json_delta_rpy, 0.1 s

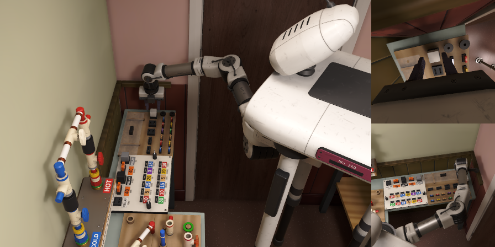R 859 -193 62, 12 -16 -98, -83 -55 -1, 43. Base. Camera -33 845 1156, 42 -62 -66, -82 -57 1

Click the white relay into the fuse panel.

{"arm": {"position": {"x": 0.0, "y": 0.1, "z": -4.6}}}
